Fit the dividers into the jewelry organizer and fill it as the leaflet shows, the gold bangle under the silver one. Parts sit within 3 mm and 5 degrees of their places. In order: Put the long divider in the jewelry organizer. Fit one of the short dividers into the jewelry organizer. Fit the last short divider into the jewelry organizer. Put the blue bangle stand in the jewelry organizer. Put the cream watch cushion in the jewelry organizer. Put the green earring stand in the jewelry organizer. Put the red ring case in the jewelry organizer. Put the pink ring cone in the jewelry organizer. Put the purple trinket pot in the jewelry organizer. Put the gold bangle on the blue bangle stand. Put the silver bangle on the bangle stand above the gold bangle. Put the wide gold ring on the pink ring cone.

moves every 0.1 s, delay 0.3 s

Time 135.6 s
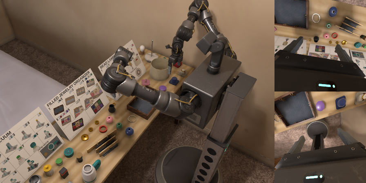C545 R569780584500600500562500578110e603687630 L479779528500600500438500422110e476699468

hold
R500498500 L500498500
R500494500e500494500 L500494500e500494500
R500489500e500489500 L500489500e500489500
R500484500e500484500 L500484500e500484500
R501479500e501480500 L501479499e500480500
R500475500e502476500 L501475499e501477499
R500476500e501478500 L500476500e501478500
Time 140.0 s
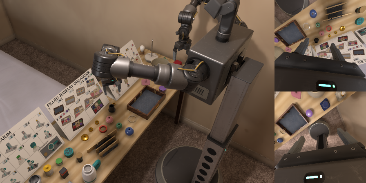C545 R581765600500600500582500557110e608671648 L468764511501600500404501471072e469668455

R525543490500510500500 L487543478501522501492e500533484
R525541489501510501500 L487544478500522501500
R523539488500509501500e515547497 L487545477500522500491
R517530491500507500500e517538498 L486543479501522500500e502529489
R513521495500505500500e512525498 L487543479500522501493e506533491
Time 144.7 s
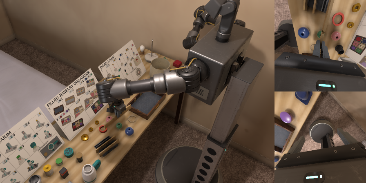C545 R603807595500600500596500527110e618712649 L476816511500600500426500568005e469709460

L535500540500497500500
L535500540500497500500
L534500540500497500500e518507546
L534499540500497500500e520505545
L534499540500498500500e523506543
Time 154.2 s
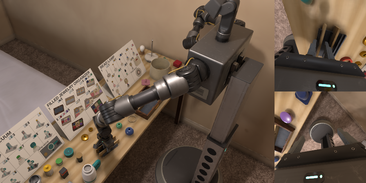C545 R603807595500600500596500527110e618712649 L458843463500600500431500573026e475720436

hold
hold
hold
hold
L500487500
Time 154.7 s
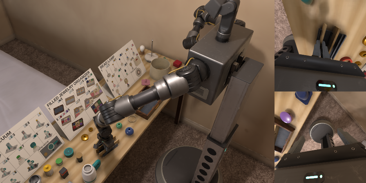C545 R603807595500600500596500527110e618712649 L458843463500600500431500573005e475720435

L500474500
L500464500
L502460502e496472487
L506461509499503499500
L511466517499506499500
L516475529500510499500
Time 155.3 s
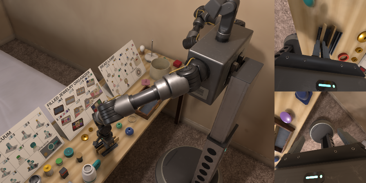C545 R603807595500600500596500527110e618712649 L458833463499600500431499573006e475713430

L522484539500513499500
L526492543500514500500
L526497544500515500500
L526500544500515500500e493505542
L527500545500515500500e494504546
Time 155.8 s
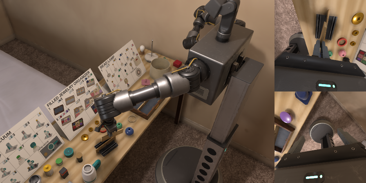C545 R603807595500600500596500527110e618712649 L465817475500600500442500582005e472704432

L527500544500515500500e497506545
L526500544500515500500e499505545
L526500545500515499500
L526499544500515499500
L526499544500515500500
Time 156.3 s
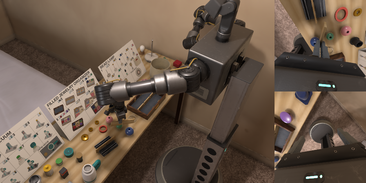C545 R603807595500600500596500527110e618712649 L478816497500600500465500594005e469706454

L526500544500515500500
L527500544500515500500e514503551
L527500544500515500500
L526500545501515500500
L526500544501515500500
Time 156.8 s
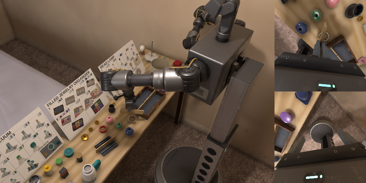C545 R603807595500600500596500527110e618712649 L493816524500600500496500600005e472710480

L526499544500515500500
L526499543500515500500
L526500543500515501500e530499543
L527501544501515500500e533499543
L525505542501514500500
